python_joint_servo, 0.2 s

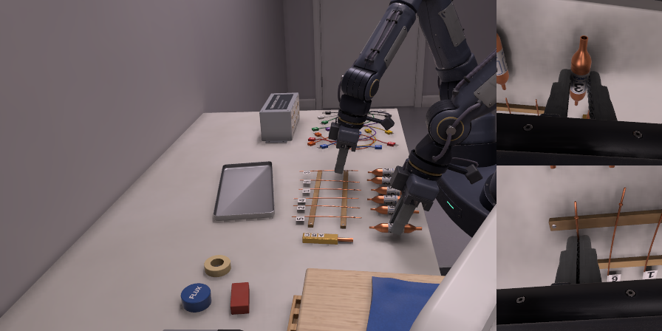R joints -43 37 -13 107 -28 41 61, 435 -18 28, 22 -3 -97, 16 99 0, 1. L joints 14 3 3 134 -32 23 5, 362 268 30, 34 -5 -94, 15 99 0, 18. Torso joints 311. Camera 576 1041 517, 8 -91 -40, -99 -5 -9
right.servo_j([-0.747, 0.642, -0.221, 1.867, -0.484, 0.713, 1.069])
right.gripper.move(0.001)
left.servo_j([0.237, 0.049, 0.053, 2.343, -0.558, 0.404, 0.083])
left.gripper.move(0.018)
torso.move(0.311)

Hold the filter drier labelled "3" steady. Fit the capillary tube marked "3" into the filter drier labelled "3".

right.servo_j([-0.772, 0.634, -0.223, 1.813, -0.458, 0.745, 1.116])
right.gripper.move(0.000)
left.servo_j([0.258, 0.033, 0.073, 2.257, -0.350, 0.513, -0.171])
left.gripper.move(0.000)
